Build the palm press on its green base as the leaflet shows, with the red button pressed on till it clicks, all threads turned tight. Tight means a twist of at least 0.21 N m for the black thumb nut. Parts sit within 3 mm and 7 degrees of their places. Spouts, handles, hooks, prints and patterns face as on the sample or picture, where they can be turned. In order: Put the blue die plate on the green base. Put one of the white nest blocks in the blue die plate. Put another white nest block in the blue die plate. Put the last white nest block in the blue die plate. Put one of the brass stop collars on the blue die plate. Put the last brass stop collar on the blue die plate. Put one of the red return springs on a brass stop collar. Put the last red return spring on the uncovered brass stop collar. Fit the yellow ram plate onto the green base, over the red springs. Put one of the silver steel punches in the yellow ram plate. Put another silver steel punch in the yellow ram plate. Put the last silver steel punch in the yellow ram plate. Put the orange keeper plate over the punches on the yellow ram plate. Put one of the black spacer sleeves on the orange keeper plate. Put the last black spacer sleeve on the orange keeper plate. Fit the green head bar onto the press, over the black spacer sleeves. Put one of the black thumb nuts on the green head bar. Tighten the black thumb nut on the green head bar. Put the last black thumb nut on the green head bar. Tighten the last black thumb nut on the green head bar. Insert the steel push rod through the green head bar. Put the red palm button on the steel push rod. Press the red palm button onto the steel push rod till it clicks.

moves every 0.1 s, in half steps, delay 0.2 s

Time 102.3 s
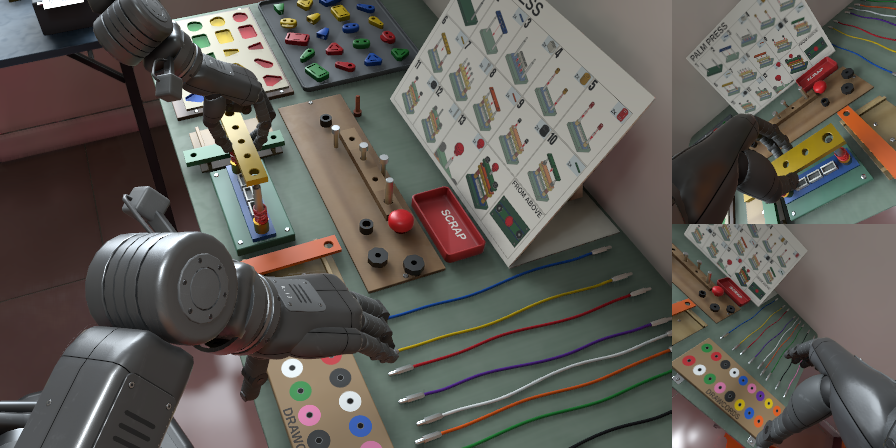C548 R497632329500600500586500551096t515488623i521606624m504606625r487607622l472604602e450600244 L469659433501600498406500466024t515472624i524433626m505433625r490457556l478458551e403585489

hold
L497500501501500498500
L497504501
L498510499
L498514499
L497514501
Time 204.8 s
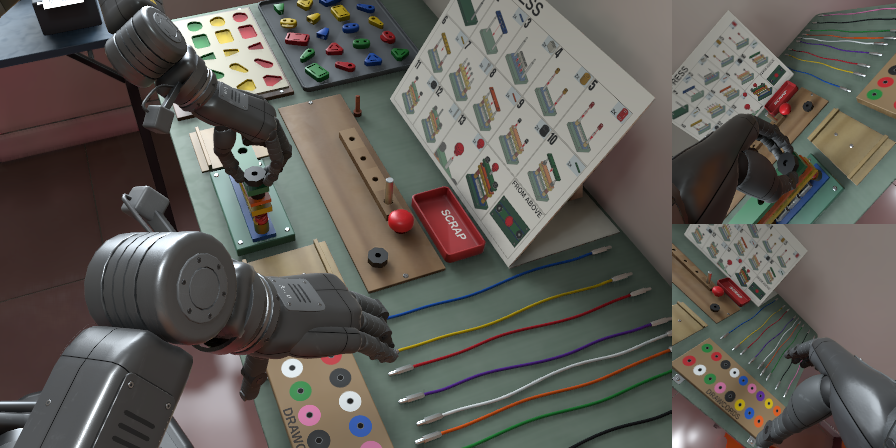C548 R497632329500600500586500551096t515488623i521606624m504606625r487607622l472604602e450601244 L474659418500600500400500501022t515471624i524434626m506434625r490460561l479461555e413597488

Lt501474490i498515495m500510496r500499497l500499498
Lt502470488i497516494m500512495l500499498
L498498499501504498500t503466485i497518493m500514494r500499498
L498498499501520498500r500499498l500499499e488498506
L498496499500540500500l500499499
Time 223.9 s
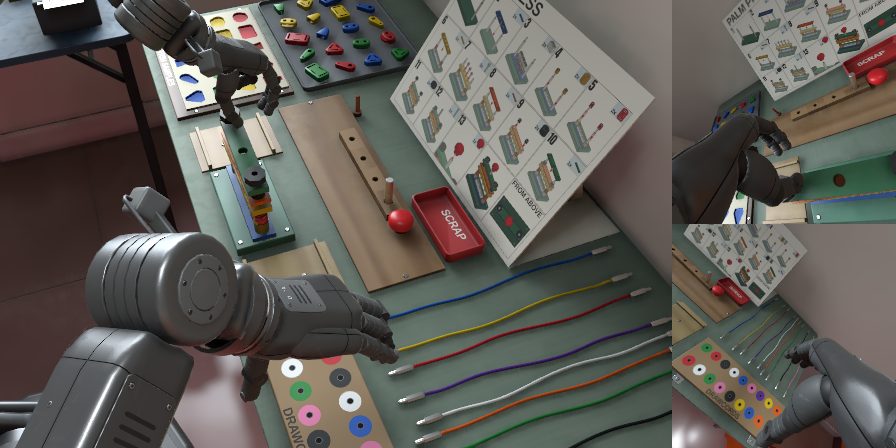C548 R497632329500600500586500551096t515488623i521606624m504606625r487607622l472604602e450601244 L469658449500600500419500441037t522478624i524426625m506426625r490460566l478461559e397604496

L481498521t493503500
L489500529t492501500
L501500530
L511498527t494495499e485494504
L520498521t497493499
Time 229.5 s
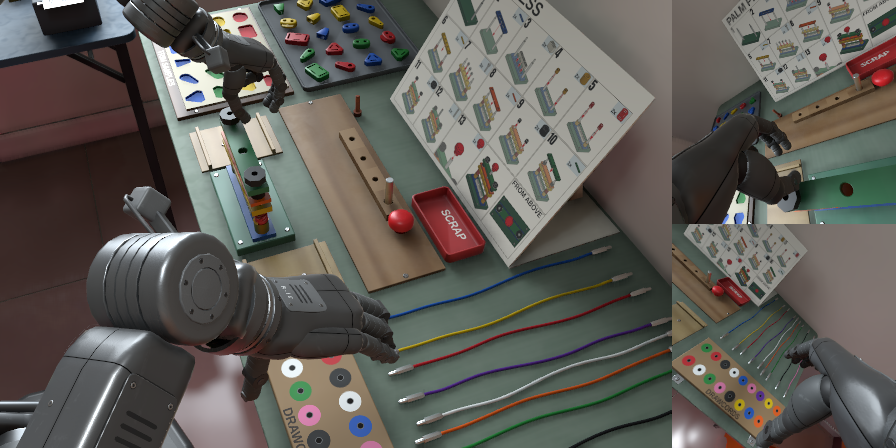C548 R497632329500600500586500551096t515488623i521606624m504606625r487607622l472604602e450601244 L471659451500600500419500441032t521473624i524426625m506426625r490460566l478461559e398604495

L473498508t495506501
L477498518t493505500
L485498526t492503500
L497498529t492500499
L507498529t493497499
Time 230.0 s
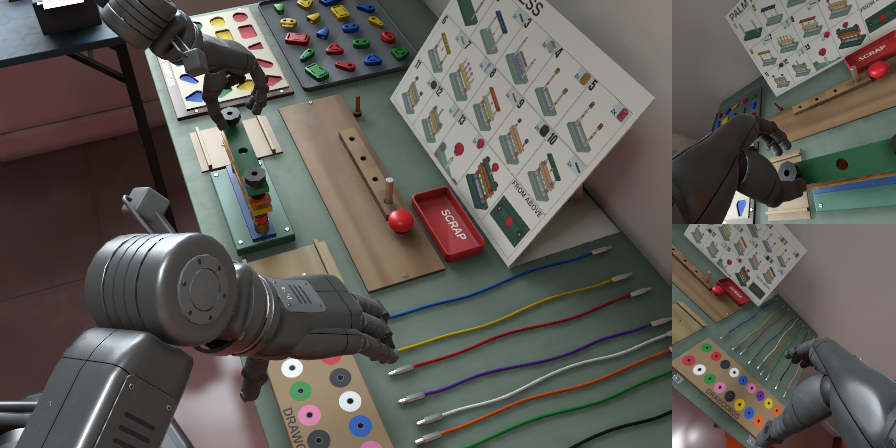C548 R497632329500600500586500551096t515488623i521606624m504606625r487607622l472604602e450601244 L465659452500600500420500441044t519485625i524426625m506426625r490460566l478461559e391605497

L517498524t497495499e494496501
L524498514t499494500e506490499
L526498501500500500500t502493500e521494495
L526498491t504493500
L523498482t507493500
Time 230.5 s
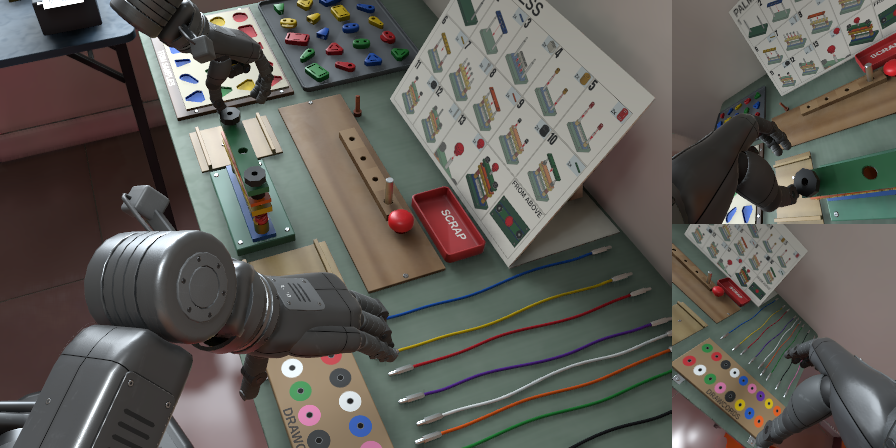C548 R497632330500600500586500551096t515488623i521606624m504606625r487607622l472604602e450600244 L468659458500600500419500441044t509485624i524426625m506426625r490460566l478461559e391604497

L515498471t510496500
L502500465t511501501
L491500467t511506502
L479500474t508509502
L471500482t503511502
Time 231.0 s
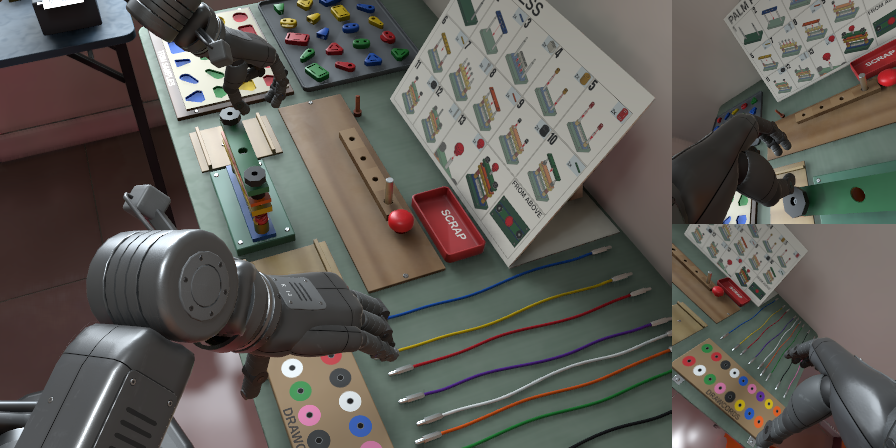C548 R497632330500600500586500551096t515488623i521606624m504606625r487607622l472604602e450601244 L472659453500600500419500441030t515471623i524426625m506426625r490460566l478461559e398603495

L469500493t499510501
L472498505t497507501
L477500516t496505500
L482498522t495502500
L492498526t495499500
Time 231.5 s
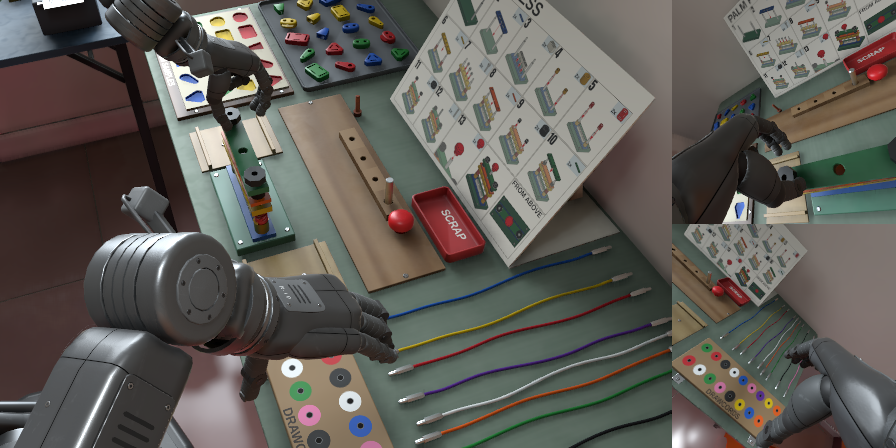C548 R497632329500600500586500551096t515488623i521606624m504606625r487607622l472604602e450601244 L466659450500600500420500441043t520484625i524426625m506426625r490460566l478461559e393604497

L502498528t495497500
L513498524t496495499
L522498518t497492499e503492499
L527498507t499491499
L529496496t503490499
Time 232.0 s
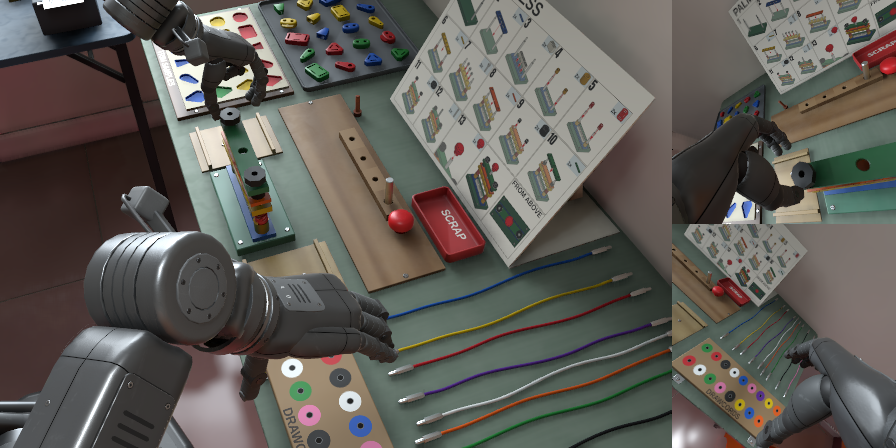C548 R497632329500600500586500551096t515488623i521606624m504606625r487607622l472604602e450600244 L466659457500600500420500441047t512488625i524426625m506426625r490460566l478461559e389605498

L526498484t506490500
L523498477t509492500
L525498481t511497501
L525500488t510502501
L510498475t504504501
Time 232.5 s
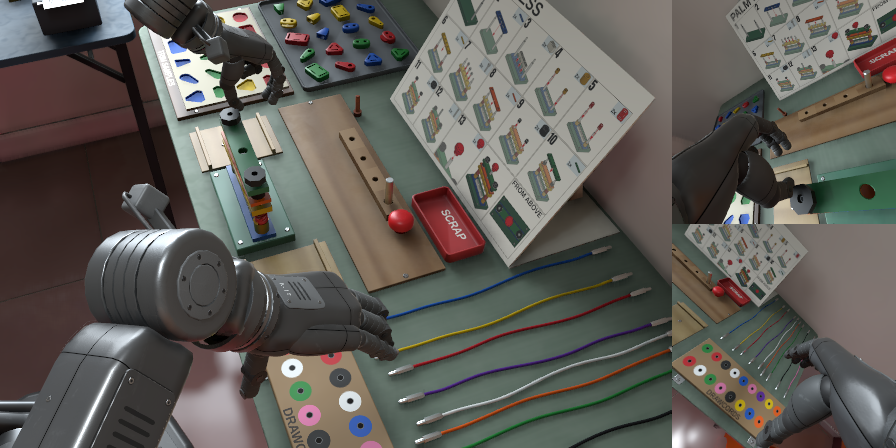C548 R497632330500600500586500551096t515488623i521606624m504606625r487607622l472604602e450600244 L473659456500600500419500441033t511474623i524426625m506426625r490460566l478461559e396604496

L489498456t499505500
L466498454t497505500
L450498470
L445498498e465498512
L450498519
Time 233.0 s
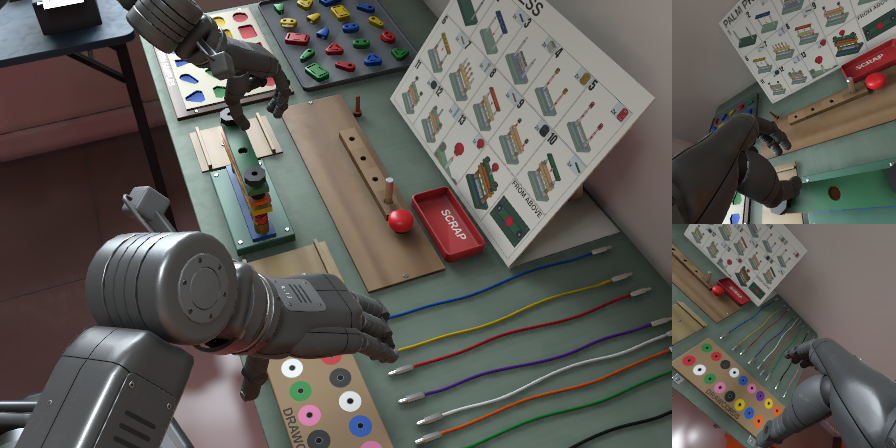C548 R497632329500600500586500551096t515488623i521606624m504606625r487607622l472604602e450600244 L471659447500600500419500441039t516480624i524426625m506426625r490460566l478461559e400603494

L470498518
hold
hold
hold
L497498501
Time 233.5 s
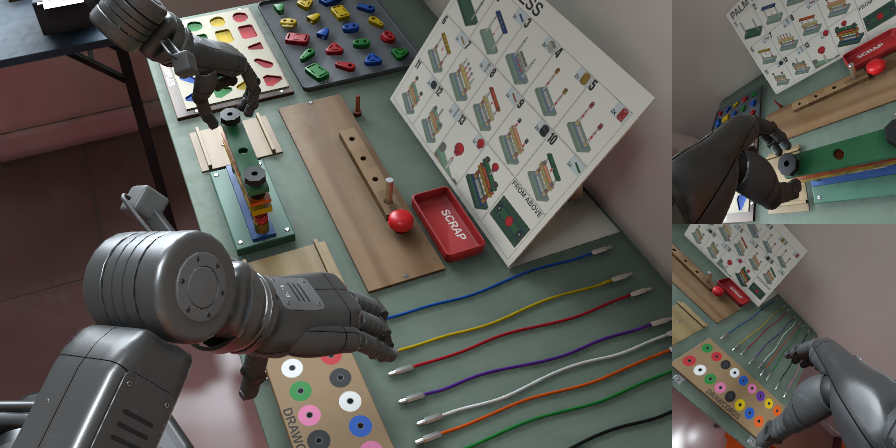C548 R497632330500600500586500551096t515488623i521606624m504606625r487607622l472604602e450600244 L463659449500600500420500441040t515481624i524426625m506426625r490460566l478461559e393604497

hold
hold
hold
L498498499500530500500t500495500i500504500m501505500
L498498499500554500500
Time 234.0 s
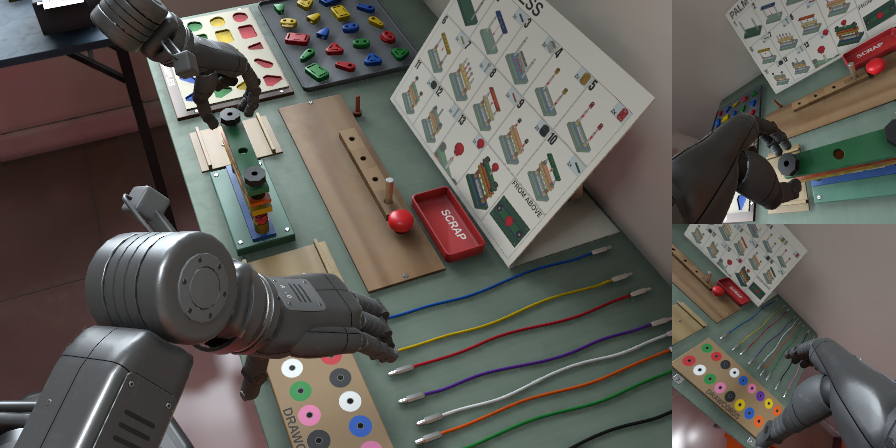C548 R497632329500600500586500551096t515488623i521606624m504606625r487607622l472604602e450600244 L463659449500600500420500441040t515481624i524426625m506426625r490460566l478461559e393604497

L497496501499542497500i500504500m500505500
Lt499496500i500504500m500505500
L500498500500502500500i500504500m500505500
L500500500500504500500t500497500i500504500m500505500
L498498499500518500500t500500501i500504500m499500500
